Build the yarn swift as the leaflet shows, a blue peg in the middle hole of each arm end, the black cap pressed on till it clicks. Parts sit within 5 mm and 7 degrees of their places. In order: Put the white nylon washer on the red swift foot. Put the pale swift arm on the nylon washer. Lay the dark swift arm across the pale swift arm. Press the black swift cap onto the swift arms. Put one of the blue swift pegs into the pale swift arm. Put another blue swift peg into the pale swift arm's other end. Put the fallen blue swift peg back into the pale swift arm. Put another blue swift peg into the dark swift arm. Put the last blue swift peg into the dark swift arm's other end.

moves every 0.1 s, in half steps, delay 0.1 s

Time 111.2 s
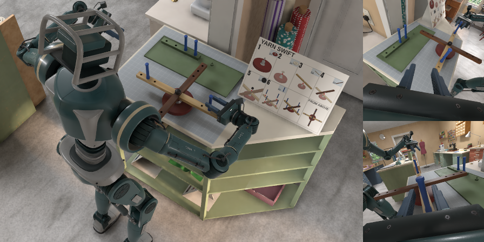C554 R533861543426509566567500575038e532835448 L434840623581556482478500402038e336832586

R521496480 L533512510500492500500
R540496466 L559522518499486502500
R553494452 L581530528501478503500
R558486448 L594534533501474503500
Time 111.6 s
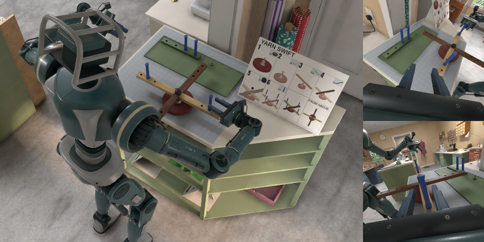C554 R537861539426509566567500575038e532834447 L441842625581556486483500401038e340833589

R558472448 L598534533501472503500e578534524
R553458452 L600534534501472503500e586536519
R548450456 L600536534501472503500e591532515
R539454465 L600538534500472504500e594528510
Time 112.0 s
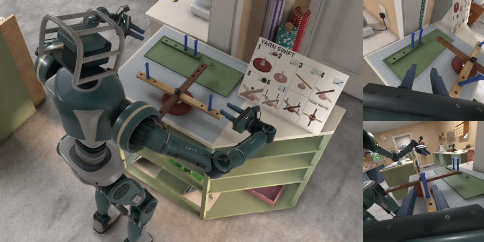C554 R549855528426509566567500574038e534830445 L461850632581558501502500400034e356840594

R529466473 L598538533498472503500
R518478485 L598538533499472502500
L598538533501472503500
L595540531501476503500
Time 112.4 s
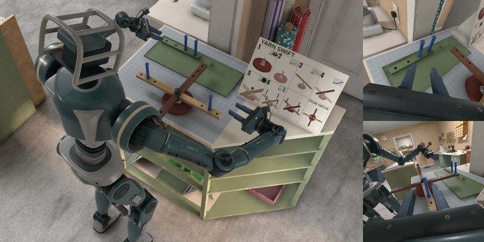C554 R555848523426509566567501574038e536826444 L480856638579560515519499402034e376844595

L587546529501482503500
L571544525499488502500
L549536519
L526524510
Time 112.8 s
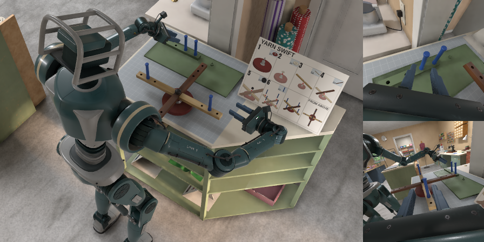C554 R556847522426509566567500574038e536826444 L501866645574562526534500406034e396845594

L509512505
hold
hold
hold
L512506502
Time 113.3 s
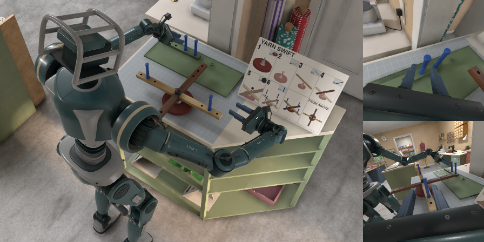C554 R556847522426509566567500575038e536826444 L504869647574562527535500406034e400844593

L523510504502500501500
L531516506
L531520506
L526520508
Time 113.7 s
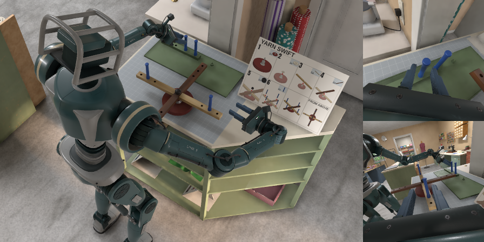C554 R556847522426509566567500575038e536826444 L508871648574562527535500406034e404843593

L519516506
hold
hold
hold
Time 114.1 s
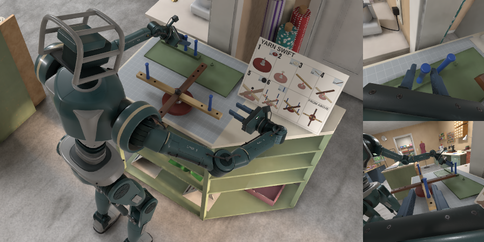C554 R556847522426509566567500575038e536826444 L512874649574562528535500406034e410841592

L500502500500500500479
hold
L500500500
hold
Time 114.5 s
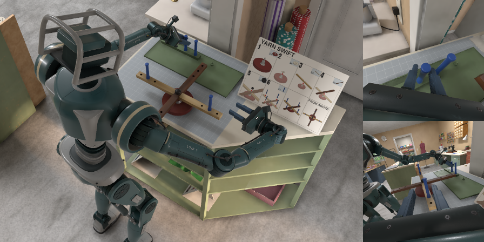C554 R556847522426509566567500575038e536826444 L512874649574562528535501406022e410841592

hold
L500500500500498500497
hold
L500500500500500500496
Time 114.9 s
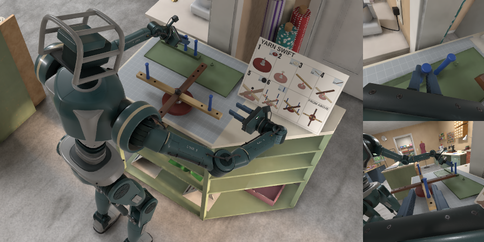C554 R556847522426509566567500575038e536826444 L512874649574562528535501406013e409841592

L500496500500502500508
L500478500
L500454500
L500426500
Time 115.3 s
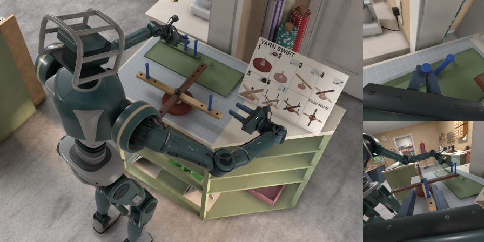C554 R556847522426509566567500575038e536826444 L512873649574562528535500406013e409840593

L503408495
L506402481500506500500e504478514
L511406465500510500500
L518420444500518500500
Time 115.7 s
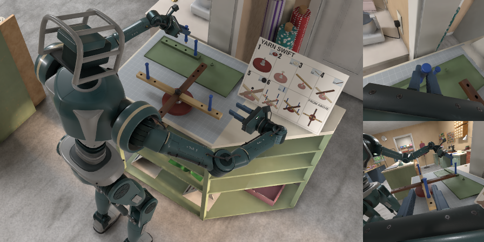C554 R556847522426509566567500575038e536826444 L513855647574562527533501406013e409836596

L523436423498524499500
L529460406498528499500
L531478398500532500500
L531492393500534500500
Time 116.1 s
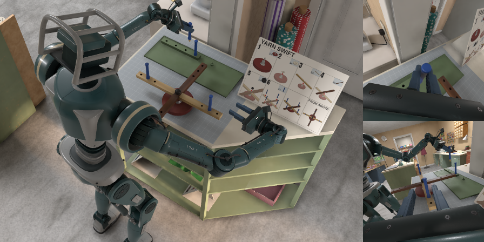C554 R556847522426509566567500575038e536826444 L517841632578562514518500402013e410834597

L531500393498534499500
L529512397497532501500e522516478
L526526407499528502500
L519550435500520500500
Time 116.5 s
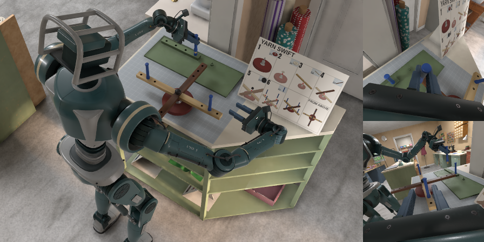C554 R555847522426509566567500575038e536826444 L524841610579562495494500400013e414836593

L510564462500512500500
R500500500 L503562486
L500544496
L500524500
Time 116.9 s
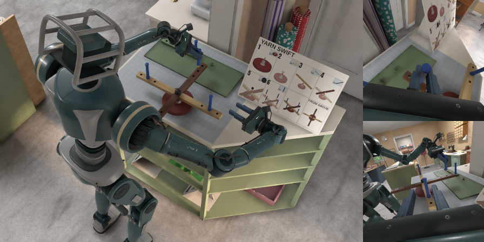C554 R556847522426509566567500575038e536826444 L527852600577562487484500401013e415841589

hold
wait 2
L500500500
L498502499
L498506499
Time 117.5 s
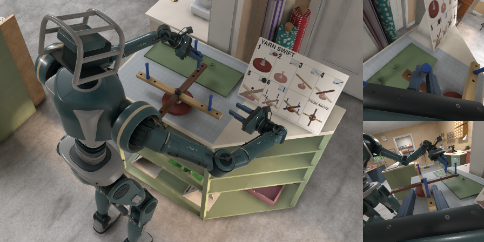C554 R556847522426509566567500574038e536826444 L527856600577562487484500401013e414842589

L499510502
L499514502
L500514500
L500512500
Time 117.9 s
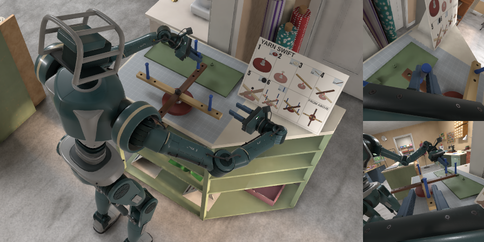C554 R556847522426509566567500575038e536826444 L526857600577562487484500401013e414843588

L500508500
L501506498
hold
L500500500
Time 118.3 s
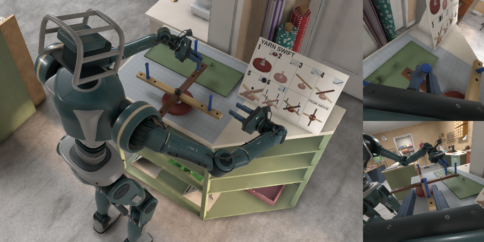C554 R556847522426509566567500575038e536826444 L526859600577562487484500401013e413843588

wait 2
L500500500
L500502500
L500506500
L500508500
L500508500
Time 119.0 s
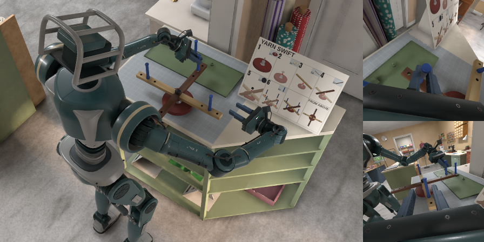C554 R556847522426509566567500575038e536826444 L526860600577562487484500401013e413843588

L500506500
L500506500
hold
L500504500
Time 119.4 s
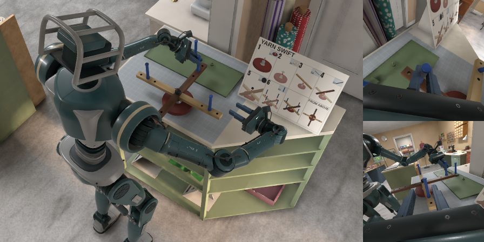C554 R556847522426509566567500575038e536826444 L526861600577562487484500401013e413844587

hold
L500504500
hold
hold
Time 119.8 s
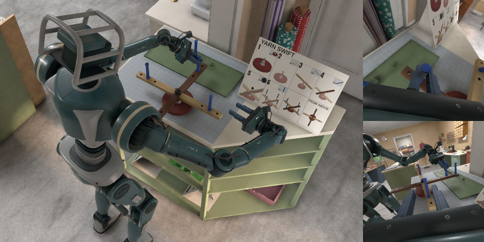C554 R556847522426509566567500575038e536826444 L526862600577562487484500401013e413844587

L498502499
hold
hold
hold
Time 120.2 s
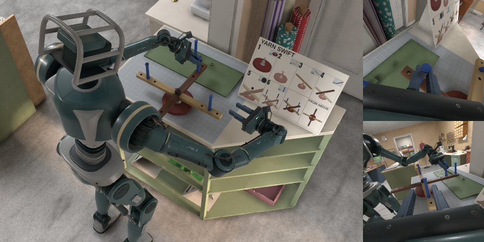C554 R556847522426509566567500575038e536826444 L526862600577562487484500401013e413844587

L500500500500500500525
hold
hold
hold
hold
